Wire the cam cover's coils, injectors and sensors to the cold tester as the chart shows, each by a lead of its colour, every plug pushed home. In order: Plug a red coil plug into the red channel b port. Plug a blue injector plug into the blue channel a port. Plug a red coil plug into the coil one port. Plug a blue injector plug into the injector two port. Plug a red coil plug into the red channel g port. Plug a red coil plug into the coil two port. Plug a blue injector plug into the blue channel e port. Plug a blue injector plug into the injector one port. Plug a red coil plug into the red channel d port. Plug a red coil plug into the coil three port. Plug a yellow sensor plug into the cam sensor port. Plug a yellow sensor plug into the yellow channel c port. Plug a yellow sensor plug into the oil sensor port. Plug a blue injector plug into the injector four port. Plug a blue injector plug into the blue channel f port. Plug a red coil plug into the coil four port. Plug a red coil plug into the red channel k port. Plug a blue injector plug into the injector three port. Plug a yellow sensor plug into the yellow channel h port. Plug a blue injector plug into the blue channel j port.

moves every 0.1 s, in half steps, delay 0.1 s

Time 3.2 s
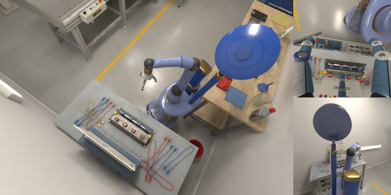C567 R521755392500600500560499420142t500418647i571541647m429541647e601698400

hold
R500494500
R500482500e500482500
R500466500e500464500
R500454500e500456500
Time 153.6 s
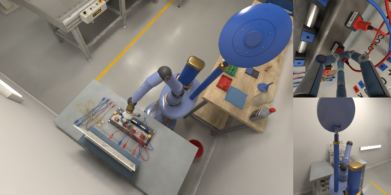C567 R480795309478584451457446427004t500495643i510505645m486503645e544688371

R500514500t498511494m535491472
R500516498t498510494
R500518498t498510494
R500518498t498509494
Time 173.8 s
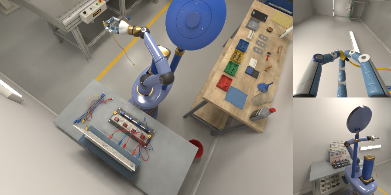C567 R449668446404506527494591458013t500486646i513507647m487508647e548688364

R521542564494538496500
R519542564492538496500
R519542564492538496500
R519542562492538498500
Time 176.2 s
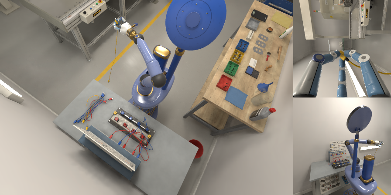C567 R459687476433514573472586458013t500486646i513507647m487508647e535687358

hold
hold
hold
hold
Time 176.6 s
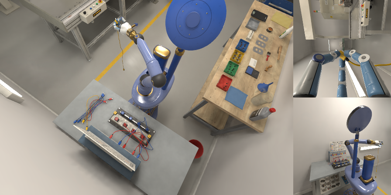C567 R459687476433514573472586458013t500486646i513507647m487508647e535687358

hold
hold
hold
hold
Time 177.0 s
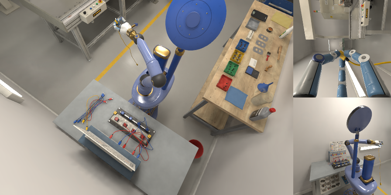C567 R459687476433514573472586458013t500486646i513507647m487508647e535687358

hold
hold
hold
hold
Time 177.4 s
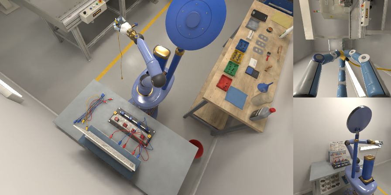C567 R459687476433514573472586458013t500486646i513507647m487508647e535687358

hold
hold
hold
hold
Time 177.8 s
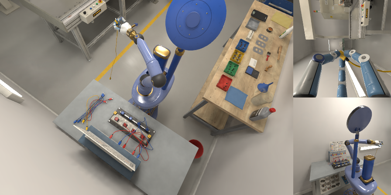C567 R459687476433514573472586458013t500486646i513507647m487508647e535687358

hold
hold
hold
hold
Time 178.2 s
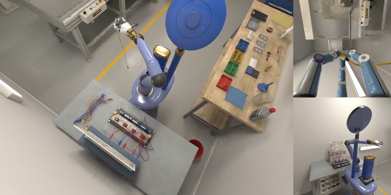C567 R459687476433514573472586458013t500486646i513507647m487508647e535687358

hold
hold
hold
hold
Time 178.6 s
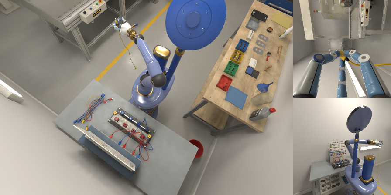C567 R459687476433514573472586458013t500486646i513507647m487508647e535687358

hold
hold
hold
hold
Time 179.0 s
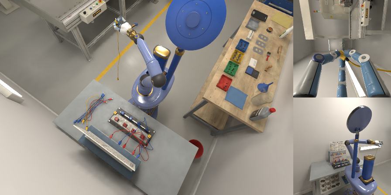C567 R459687476433514573472586458013t500486646i513507647m487508647e535687358

hold
hold
hold
hold
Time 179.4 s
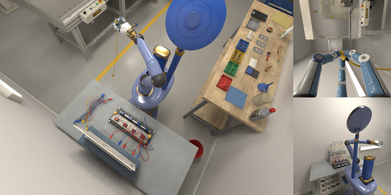C567 R459687476433514573472586458013t500486646i513507647m487508647e535687358

hold
hold
hold
hold
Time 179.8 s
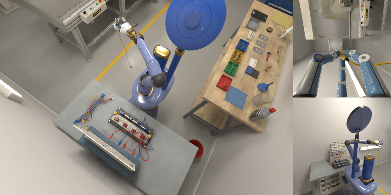C567 R459687476433514573472586458013t500486646i513507647m487508647e535687358

hold
hold
hold
hold
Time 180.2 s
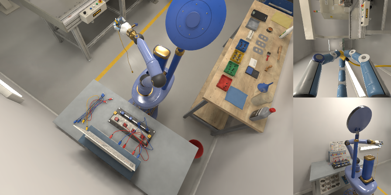C567 R459687476433514573472586458013t500486646i513507647m487508647e535687358

hold
hold
hold
hold
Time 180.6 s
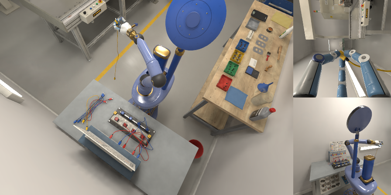C567 R459687476433514573472586458013t500486646i513507647m487508647e535687358

hold
hold
hold
hold
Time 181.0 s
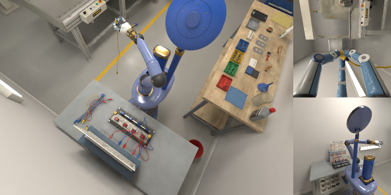C567 R459687476433514573472586458013t500486646i513507647m487508647e535687358

hold
hold
hold
hold
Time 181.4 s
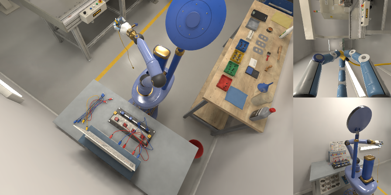C567 R459687476433514573472586458013t500486646i513507647m487508647e535687358

hold
hold
hold
hold
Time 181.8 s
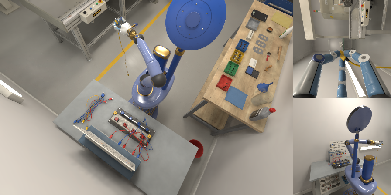C567 R459687476433514573472586458013t500486646i513507647m487508647e535687358

hold
hold
hold
hold
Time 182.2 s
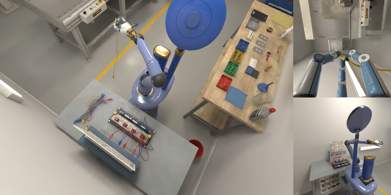C567 R459687476433514573472586458013t500486646i513507647m487508647e535687358

hold
hold
hold
hold
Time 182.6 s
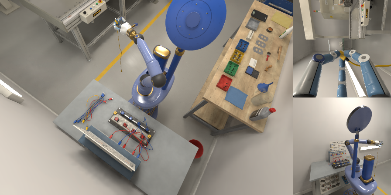C567 R459687476433514573472586458013t500486646i513507647m487508647e535687358

hold
hold
hold
hold
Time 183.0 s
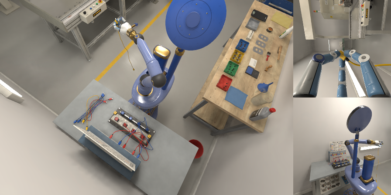C567 R459687476433514573472586458013t500486646i513507647m487508647e535687358

hold
hold
hold
hold
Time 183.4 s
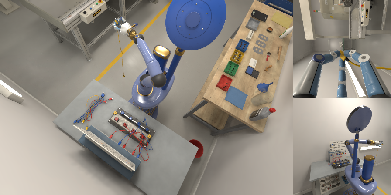C567 R459687476433514573472586458013t500486646i513507647m487508647e535687358

hold
hold
hold
hold
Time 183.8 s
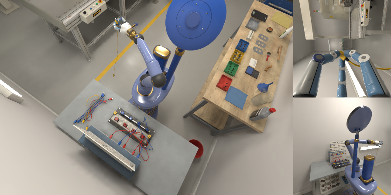C567 R459687476433514573472586458013t500486646i513507647m487508647e535687358

hold
hold
hold
hold
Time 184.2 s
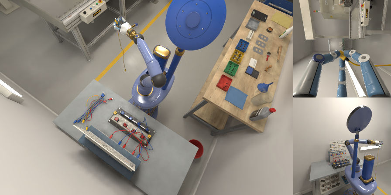C567 R459687476433514573472586458013t500486646i513507647m487508647e535687358

hold
hold
hold
hold
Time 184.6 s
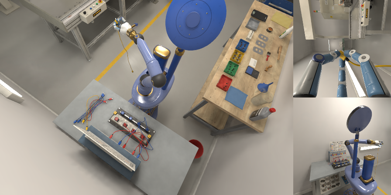C567 R459687476433514573472586458013t500486646i513507647m487508647e535687358

hold
hold
hold
hold
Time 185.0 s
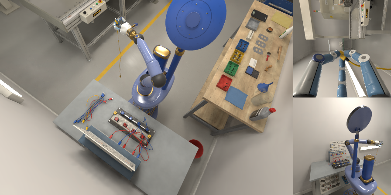C567 R459687476433514573472586458013t500486646i513507647m487508647e535687358

hold
hold
hold
hold
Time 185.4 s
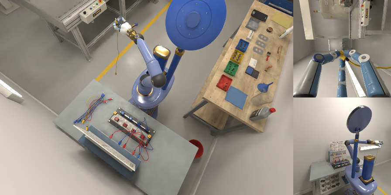C567 R459687476433514573472586458013t500486646i513507647m487508647e535687358

hold
hold
hold
hold
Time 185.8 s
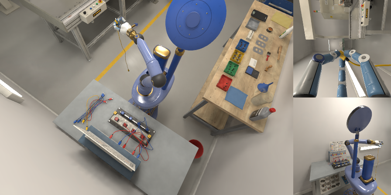C567 R459687476433514573472586458013t500486646i513507647m487508647e535687358

hold
hold
hold
hold
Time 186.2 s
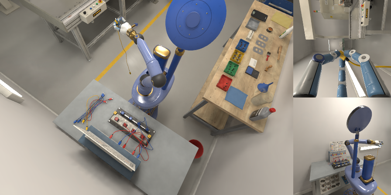C567 R459687476433514573472586458013t500486646i513507647m487508647e535687358

hold
hold
hold
hold
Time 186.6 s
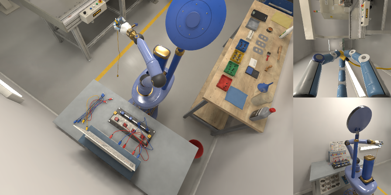C567 R459687476433514573472586458013t500486646i513507647m487508647e535687358

hold
hold
hold
hold
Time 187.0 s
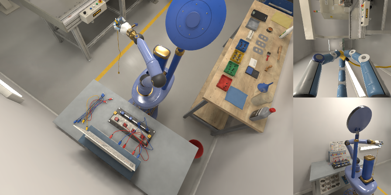C567 R459687476433514573472586458013t500486646i513507647m487508647e535687358

hold
hold
hold
hold
